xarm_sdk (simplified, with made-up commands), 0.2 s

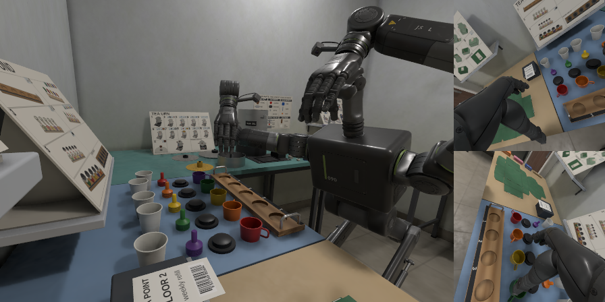R 497 -221 186, 0 -1 -100, 62 79 -1, 96, tips 15 -12 123, 21 106 124, 4 106 125, -13 107 122, -28 104 102. L 470 82 309, 0 0 -100, -100 0 0, 96, tips 15 12 123, 21 -106 124, 4 -106 125, -13 -107 122, -28 -104 102. Base. Camera 921 360 327, -56 -80 -21, -82 57 3
right.set_servo_cartesian([496.6, -221.3, 185.8, -179.6, 0.0, 142.0])
right.set_gripper_position(850)
right.move_thumb(14.9, -12.0, 123.1)
right.move_index(21.1, 105.7, 124.2)
right.move_middle(3.9, 106.3, 125.3)
right.move_ring(-12.5, 106.7, 121.6)
right.move_little(-28.2, 104.4, 102.2)
left.set_servo_cartesian([470.0, 82.3, 308.8, 179.8, -0.2, -90.0])
left.set_gripper_position(850)
left.move_thumb(15.0, 12.0, 123.1)
left.move_index(21.1, -105.7, 124.2)
left.move_middle(4.0, -106.2, 125.3)
left.move_ring(-12.5, -106.9, 121.5)
left.move_little(-28.1, -104.4, 102.2)
base.move(0.0, 0.0, 0.0)

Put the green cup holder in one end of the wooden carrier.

right.set_servo_cartesian([496.6, -224.2, 185.2, -179.8, -0.1, 142.0])
left.set_servo_cartesian([470.2, 79.1, 309.2, 179.8, 0.1, -90.0])
base.move(3.0, -47.5, 0.0)
